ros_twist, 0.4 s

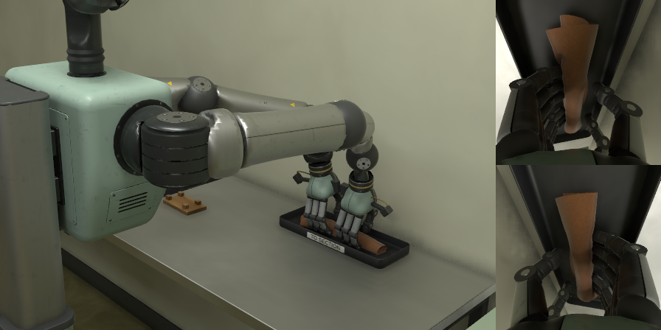R 722 -135 29, 18 10 -98, -98 0 -18, 42, tips 0 -31 145, 23 29 146, 0 29 147, -23 29 147. L 722 -40 32, 20 -10 -98, 98 0 20, 43, tips 0 31 145, 23 -30 147, 0 -30 147, -23 -29 147. Base. Camera -534 -1041 759, 65 68 -34, 73 -69 1

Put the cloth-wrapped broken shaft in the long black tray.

right_twist: {linear: {x: 0.012, y: 0.000, z: 0.016}, angular: {x: 0.00, y: -0.13, z: 0.00}}
right_gripper: {position: 0.043}
right_thumb: {thumb_x: 0.000, thumb_y: 0.000, thumb_z: 0.000}
right_index: {index_x: 0.000, index_y: 0.000, index_z: 0.000}
right_middle: {middle_x: 0.000, middle_y: 0.000, middle_z: 0.000}
right_ring: {ring_x: 0.000, ring_y: 0.000, ring_z: 0.000}
left_twist: {linear: {x: 0.010, y: 0.004, z: 0.013}, angular: {x: 0.01, y: -0.13, z: 0.00}}
left_gripper: {position: 0.041}
left_thumb: {thumb_x: 0.000, thumb_y: 0.000, thumb_z: 0.000}
left_index: {index_x: 0.000, index_y: 0.002, index_z: 0.000}
left_middle: {middle_x: 0.000, middle_y: 0.000, middle_z: 0.000}
left_ring: {ring_x: 0.000, ring_y: 0.000, ring_z: 0.000}
cmd_vel: {linear: {x: 0.000, y: 0.000}, angular: {z: 0.000}}
